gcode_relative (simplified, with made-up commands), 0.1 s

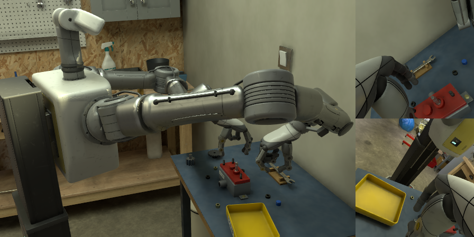R 489 -411 151, 0 0 -100, -79 61 0, 10, tips 17 32 122, 18 70 124, 7 47 79, -11 44 71. L 503 -221 134, 0 1 -100, -95 31 1, 68, tips 12 -9 134, 25 -93 136, 6 -93 136, -11 -44 71. Base. Camera -232 -1016 692, 50 78 -37, 83 -55 -4

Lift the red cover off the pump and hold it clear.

T1 G91 G1 X0.0 Y0.0 Z0.0 A0.0 B0.0 C0.0 S9.8
T2 G91 G1 X-1.2 Y-2.2 Z-2.3 A0.0 B0.0 C0.0 S67.8
